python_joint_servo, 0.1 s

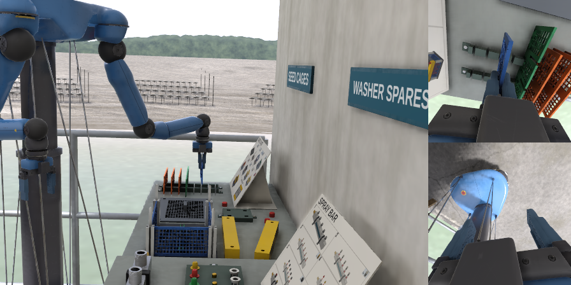R joints 0 -46 143 0 -97 0, 165 -215 995, 0 0 -100, 0 -100 0, 94. L joints 70 18 81 0 -99 -122, 242 658 953, 0 0 -100, -79 -61 0, 9. Torso joints 831. Base. Camera 1493 -1158 1459, -54 83 -17, 83 55 4
right.servo_j([-0.001, -0.802, 2.496, 0.000, -1.694, 0.001])
right.gripper.move(0.094)
left.servo_j([1.220, 0.322, 1.408, 0.000, -1.726, -2.135])
left.gripper.move(0.009)
torso.move(0.831)
base.move(0.000, 0.000, 0.000)

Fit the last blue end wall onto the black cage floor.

right.servo_j([0.004, -0.802, 2.495, 0.000, -1.694, -0.004])
left.servo_j([1.136, 0.260, 1.544, -0.001, -1.800, -1.921])
left.gripper.move(0.000)
